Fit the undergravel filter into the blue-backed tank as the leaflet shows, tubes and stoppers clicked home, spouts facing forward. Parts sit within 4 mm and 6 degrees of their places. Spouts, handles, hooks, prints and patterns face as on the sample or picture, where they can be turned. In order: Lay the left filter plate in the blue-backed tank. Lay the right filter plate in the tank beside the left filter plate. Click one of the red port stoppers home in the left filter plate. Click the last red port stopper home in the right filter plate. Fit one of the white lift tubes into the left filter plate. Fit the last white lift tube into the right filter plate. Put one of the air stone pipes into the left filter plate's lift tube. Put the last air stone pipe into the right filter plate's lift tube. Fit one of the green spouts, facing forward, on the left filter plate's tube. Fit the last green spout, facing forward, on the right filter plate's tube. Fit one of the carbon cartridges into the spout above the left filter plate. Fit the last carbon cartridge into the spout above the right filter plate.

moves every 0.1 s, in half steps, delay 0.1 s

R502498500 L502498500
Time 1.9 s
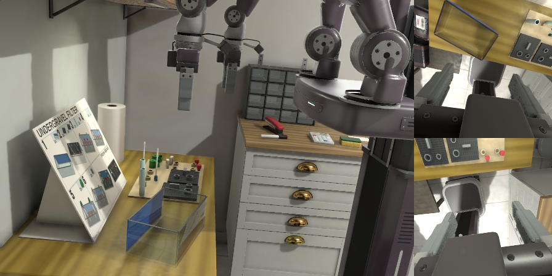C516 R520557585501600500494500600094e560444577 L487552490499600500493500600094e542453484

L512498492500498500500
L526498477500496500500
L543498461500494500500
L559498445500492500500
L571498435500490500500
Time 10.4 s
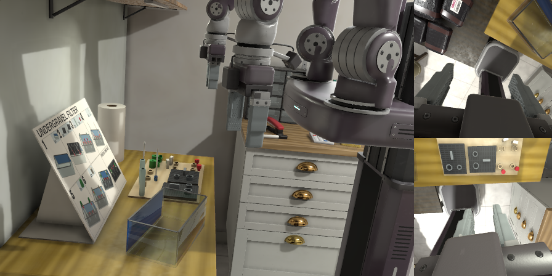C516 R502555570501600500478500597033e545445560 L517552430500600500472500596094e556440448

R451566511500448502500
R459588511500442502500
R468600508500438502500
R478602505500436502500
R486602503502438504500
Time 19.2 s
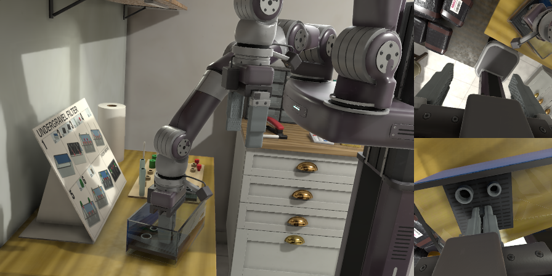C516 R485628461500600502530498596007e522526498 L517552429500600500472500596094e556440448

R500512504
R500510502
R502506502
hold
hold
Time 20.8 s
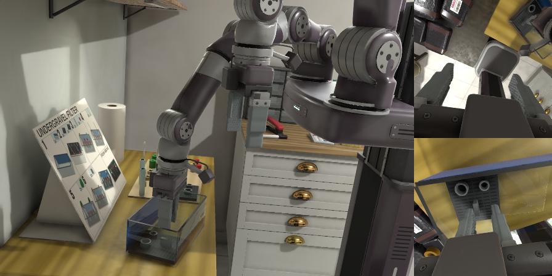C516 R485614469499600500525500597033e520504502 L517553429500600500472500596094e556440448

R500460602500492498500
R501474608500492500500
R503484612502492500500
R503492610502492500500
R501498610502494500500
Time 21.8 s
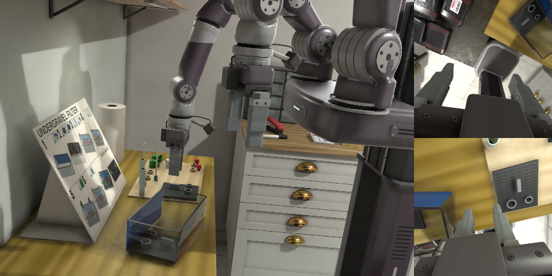C516 R485609526500600500510500599033e511488536 L517552429500600500472500596094e556440448

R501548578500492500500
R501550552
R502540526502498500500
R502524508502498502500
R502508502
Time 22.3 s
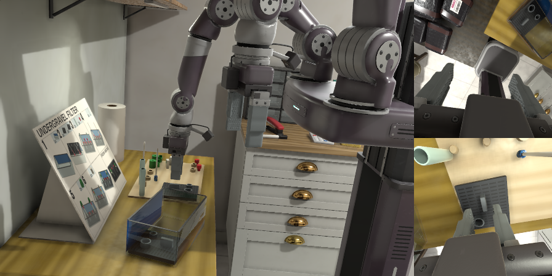C516 R485620541501600500505500600033e507497544 L517552430500600500472500596094e556440448

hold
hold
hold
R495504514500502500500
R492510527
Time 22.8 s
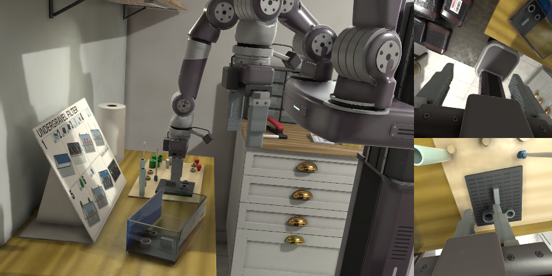C516 R484621542500600500505500600033e506498544 L517552429500600500472500596094e556440448

R491518525500502500500
R495526516
R498530508
R500526504
R502514502
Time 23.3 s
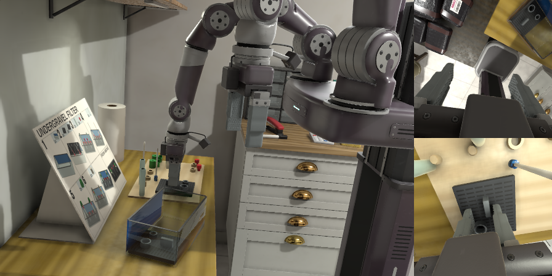C516 R483628546500600500506500600033e505505547 L517552430500600500472500596094e556440448

hold
hold
hold
R502498500500500500466
hold
hold
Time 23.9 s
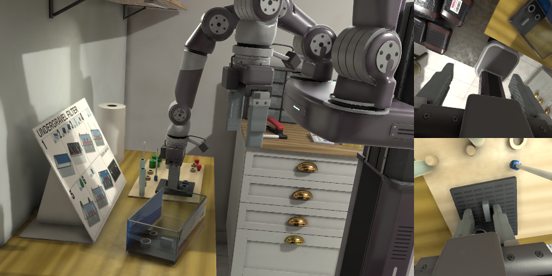C516 R483629546500600500506500600012e505505547 L517552430500600500472500596094e556440448

hold
hold
hold
R502482500500488500500
R502464498500472500500
R502446492500450500500
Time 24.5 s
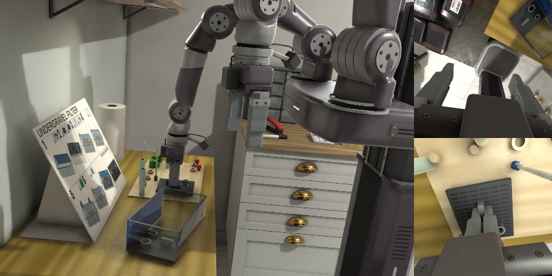C516 R483625546500600500496500600007e505501547 L517552430500600500472500596094e556440448

R505432484500430500500
R506430470500420500500
R507436455502416500500
R509448443502416498500
R508460433500418498500
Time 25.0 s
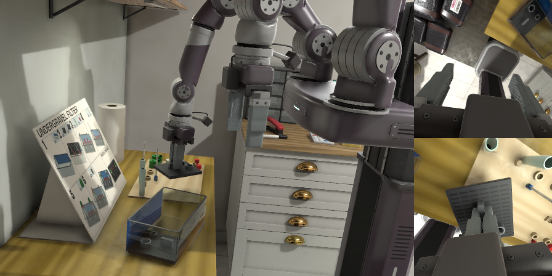C516 R484608536500600500429499571007e510486540 L517552430500600500472500596094e556440448

R510472427500418500500
R511478425500416500500
R512486427498420500500
R510492431498428500500
R508496437500434500500
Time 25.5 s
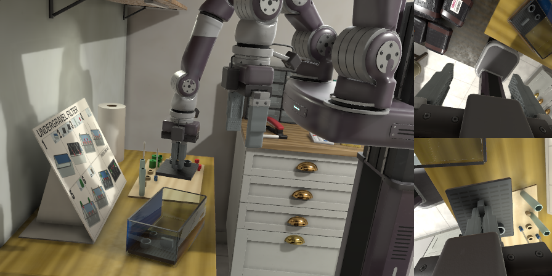C516 R487603516500600500400500503007e515483527 L517552429500600500472500596094e556440448

R509498443500438500500
R510500437498432500500
R512500427498422500500
R511498423500418500500
R511498423500418500500
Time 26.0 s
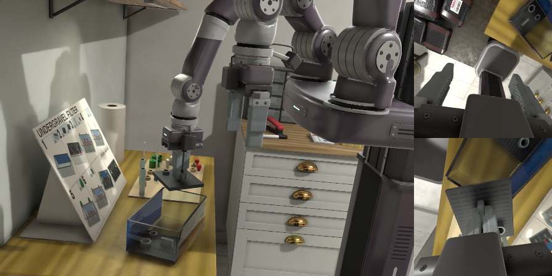C516 R489603495500600501426500432007e519486516 L517552429500600500472500596094e556440448

R511500425498420500500
R510502429498424500500
R509506449498444500500
R504508472498468500500
R501506490498486500500
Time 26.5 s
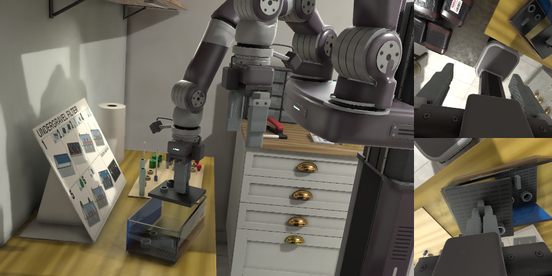C516 R491605481500600500468500405007e522491507 L517553429500600500472500596094e556440448

hold
hold
hold
R498498506505500512500
R493500508509500521500
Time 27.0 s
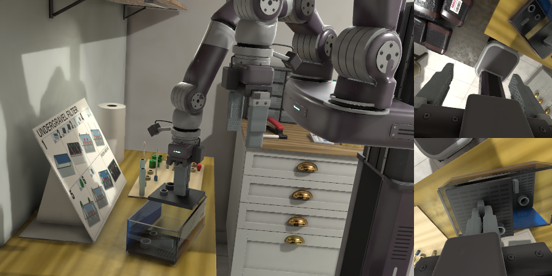C516 R490605481497600501470500405007e522491507 L517553429500600500472500596094e556440448

R496504508512500527500
R504510508510500529500
R510518505505500520500
R510526507
R509532509498500498500
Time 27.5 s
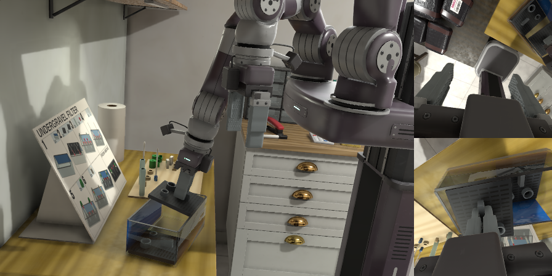C516 R491610483479597508470501405007e528494503 L517552429500600500472500596094e556440448

R505536512498500494500
R503540514495500484500
R501540514492500474500
R501538512490500475500
R500534508491500479500
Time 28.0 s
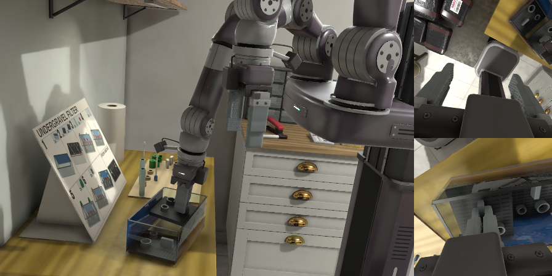C516 R491621486496600503470501405007e519502505 L517553429500600500472500596094e556440448

R500530504
R502526504
R502520502500500500500
R502516502
R500514500
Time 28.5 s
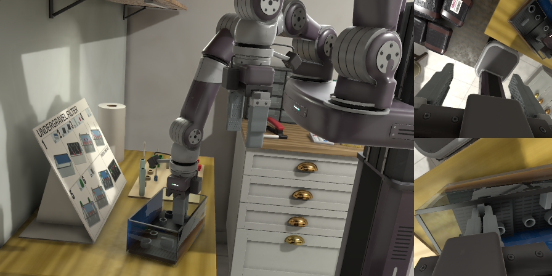C516 R491628486501600501470501405007e517509506 L517552429500600500472500596094e556440448

R500512500
hold
R502502502
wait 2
R502502502500500502520
hold
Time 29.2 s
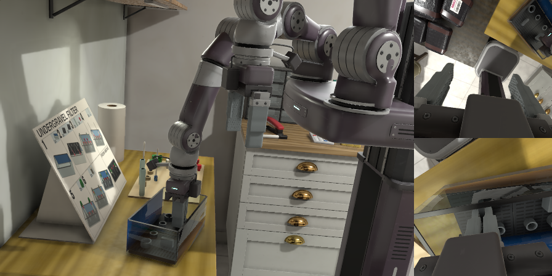C516 R491629486501600500470501404007e517511506 L517553429500600500472500596094e555440448

hold
hold
R502486502
R502468502
R500454502
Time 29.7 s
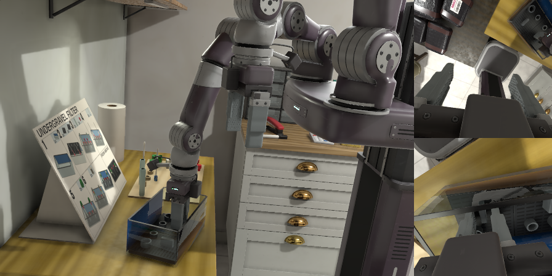C516 R491628486500600500470501404027e517508506 L517553429500600500472500596094e556440448

R502444502
R502442502500508500500
R502444504500524500500
R503444516500540498510
R504444532500550498500
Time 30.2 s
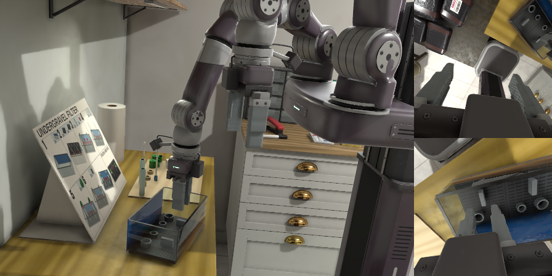C516 R491612487500600500455500411036e519494508 L517553429500600500472500596094e556440448

R507454544500550498500
R507474548502544500500
R507490554502542500500
R506498566500548500500
R507500582500560500500
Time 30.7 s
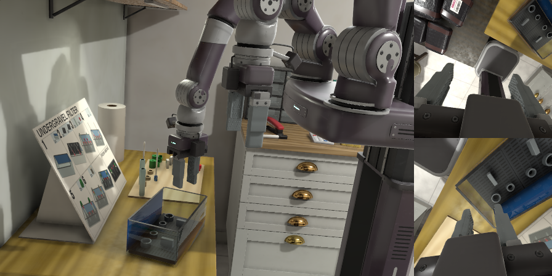C516 R492605499500600500423500436037e518485517 L517553429500600500472500596094e556440448

R510500596500570500500
R512500603500576500500
R513502607500580500500
R513502607502580500500
R513504607502580500500
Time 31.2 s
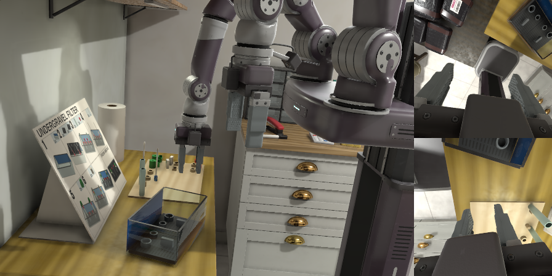C516 R496606528500600499400500507037e514481534 L517552430500600500472500596094e556440448

R513504607500580500500
R511506608500580500500
R513508607502580500500
R513510607502580500500
R513512607500580500500
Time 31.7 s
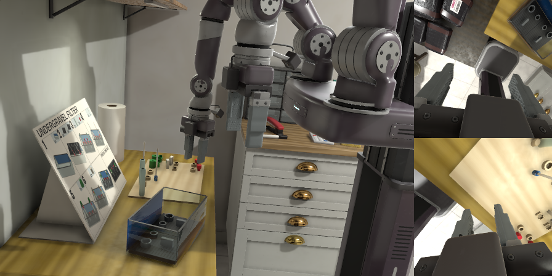C516 R498608557500600499433500575037e511482556 L517552430500600500472500596094e556440448

R514514605500578500500
R514520605502580500500e490518593 Le500502500
R514526605502580500500e488526593
R514536595502576500500e491534587 Le498500500
R513544577502568500500e494542570
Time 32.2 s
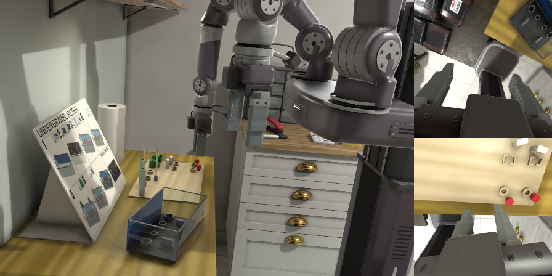C516 R501613582500600499495501600037e511488580 L517552430500600500472500596094e555440448

R511544553502554500500
R508536526502534500500
R504524506502516502500
R502510500
hold
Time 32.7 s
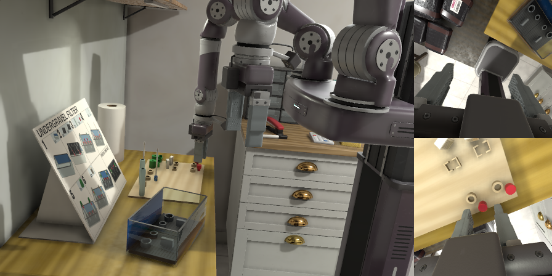C516 R502622592500600500530500595037e511496587 L517552430500600500472500596094e556440448

hold
hold
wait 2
R500498498
hold
hold
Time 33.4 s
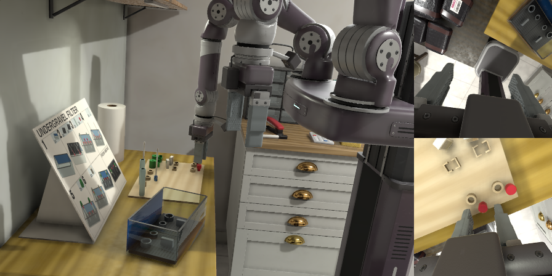C516 R502622592500600500530500595037e511496587 L517552430500600500472500596094e556440448

hold
R502512500
R502524500
R504526500
R502520500
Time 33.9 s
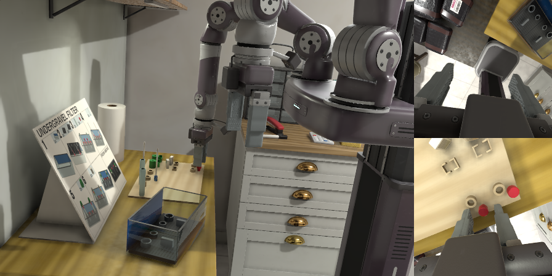C516 R502627592500600500530500595037e511500587 L517552430500600500472500596094e556440448

R502510500
R502502500500500500500
hold
hold
R500498500500500500462
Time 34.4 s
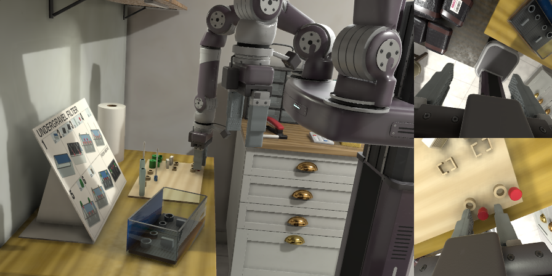C516 R502628592500600500530500595037e511502587 L517552430500600500472500596094e556440448

hold
hold
hold
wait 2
R502484498
R502468498
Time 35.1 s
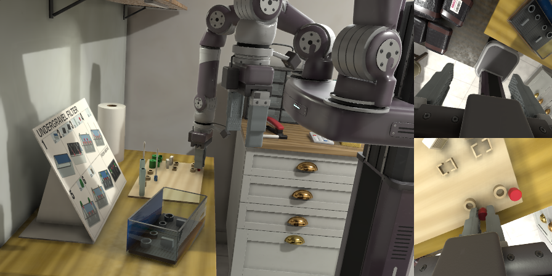C516 R503628592500600500530500595014e510500587 L517552430500600500472500596094e556440448

R502456494
R499450484
R496442460
R490438438
R485446419
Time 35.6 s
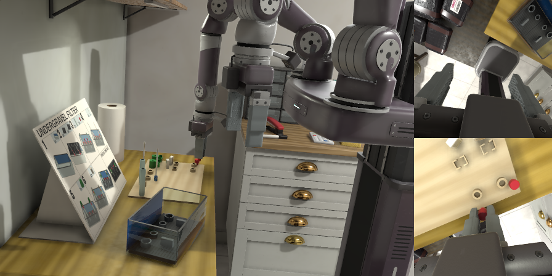C516 R501615586500600500530500595014e509486580 L517552430500600500472500596094e556440448

R480458407
R478468399
R478476403
R483484425
R487492447
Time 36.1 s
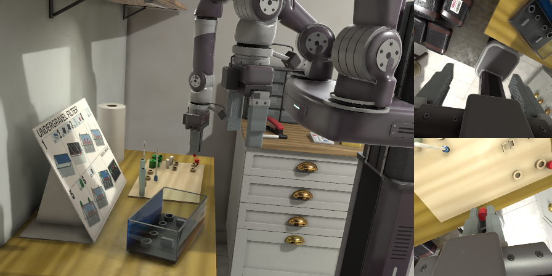C516 R497605561500600501530499595014e505478558 L517552430500600500472500596094e556440448

R487494457
R489494459498500500500
R489494451
R484494429
R480494407
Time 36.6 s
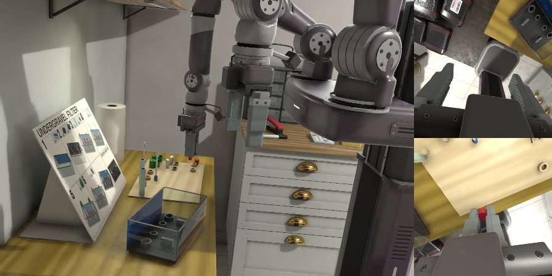C516 R493604547500600499530501595014e504478546 L517552430500600500472500596094e556440448

R478494399
R474494395
R474494397
R482498397
R482498397
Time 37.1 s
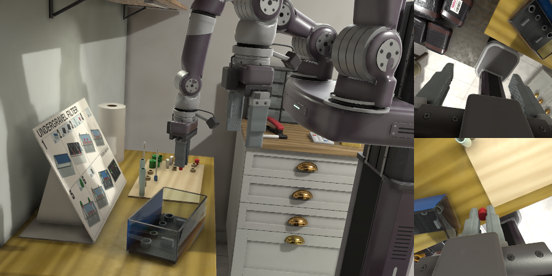C516 R487603517500600501530499595014e508480525 L517552429500600500472500596094e556440448

R480498397
R480498399
R482500399
R482500399
R480506399
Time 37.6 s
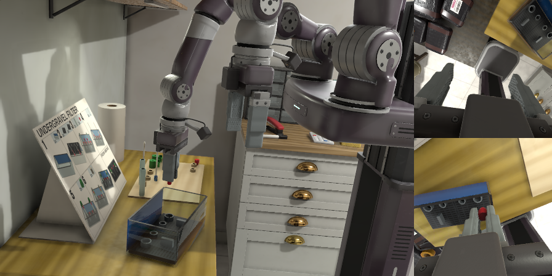C516 R481604492500600501530499595014e513488510 L517552429500600500472500596094e556440448

R480522407
R483540421
R489556445
R494564468
R497554486
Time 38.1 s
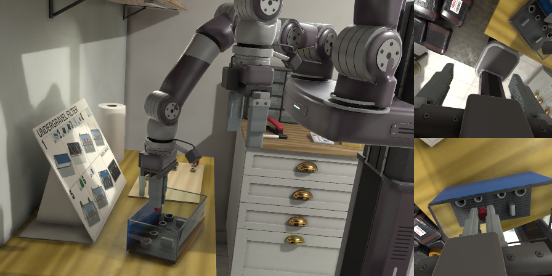C516 R477614471500600501530499595014e515510502 L517553429500600500472500596094e556440448

R500536496
R500518502
hold
R502498502
hold
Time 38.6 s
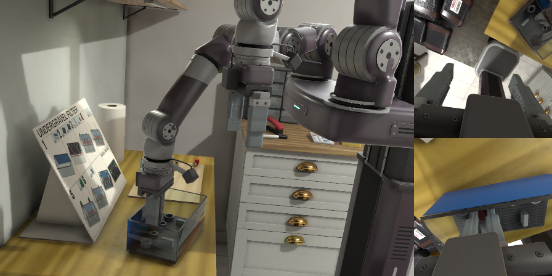C516 R477621470500600500530500595014e515515502 L517553429500600500472500596094e556440448

hold
hold
R502498504
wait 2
R500498502
R500504504500500498500
R502510504500500496500
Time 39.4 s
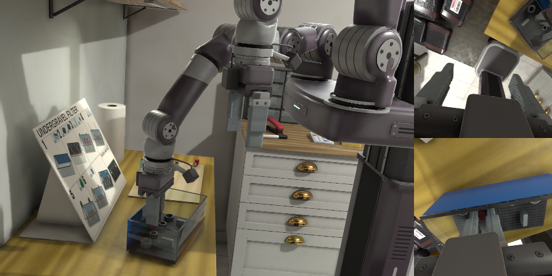C516 R476621470500600500530500595014e515516502 L517552429500600500472500596094e556440448

R502512502
R502514502
R500514502
R500512502
R502512502
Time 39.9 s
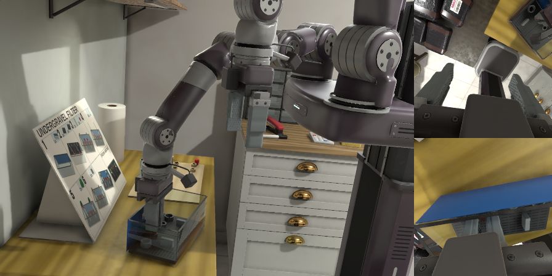C516 R477625470502600500530499595014e515521503 L517552429500600500472500596094e556440448

R502514502
R500516502
R502524502
R500528502
R500532502
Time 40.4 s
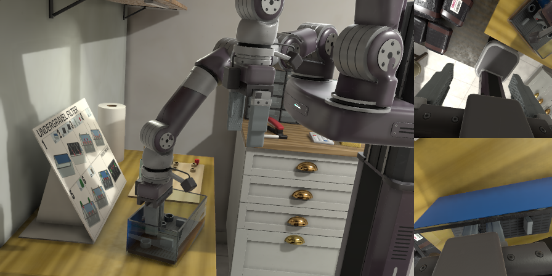C516 R477626470501600501530499595014e516524503 L518552430500600500472500596094e555440448

R500534504
hold
hold
R502532504
R502520504
R502506504
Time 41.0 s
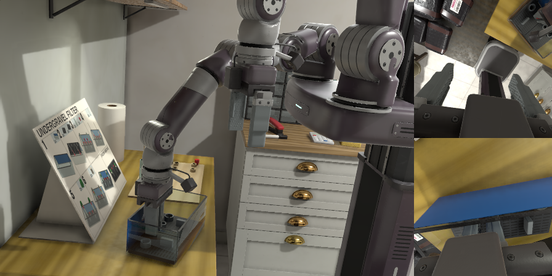C516 R477626470501600500530499595014e516524503 L518552430500600500472500596094e555440448

R502496504
R502490504
R502488502
hold
hold
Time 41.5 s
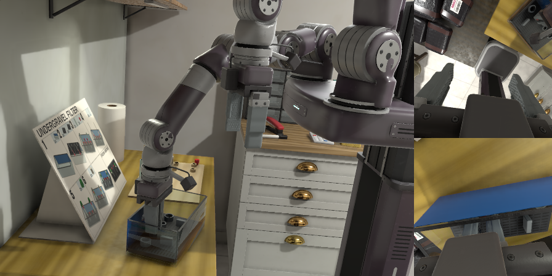C516 R477625470502600500530499595014e515521502 L517552429500600500472500596094e556440448

hold
R502504502
R502508502500500500517
R502506502
hold
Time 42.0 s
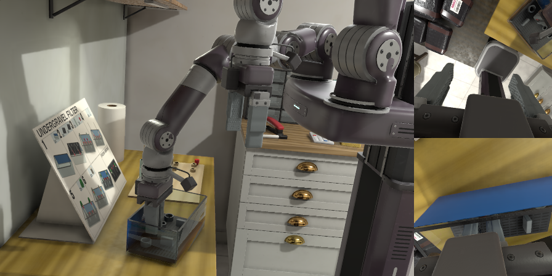C516 R477626470502600501530499595031e515522503 L517552429500600500472500596094e556440448

hold
R502496502
R502478502
R502460502
R502452502
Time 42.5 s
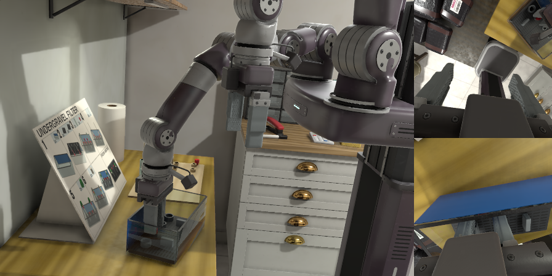C516 R477622470502600500530499595031e515517502 L517552429500600500472500596094e556440448

R502452504
R503446514
R506442530500500500506
R511448555
R515460583
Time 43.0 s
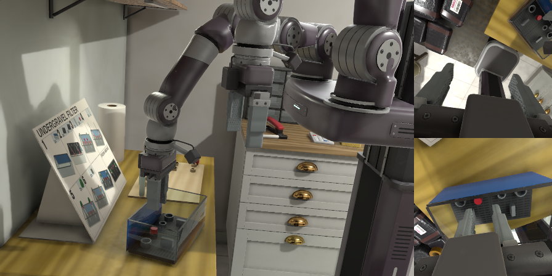C516 R478608477501600500530500595037e514498505 L517553429500600500472500596094e556440448

R518478599
R519490607
R519496609
R519500609
R521500611
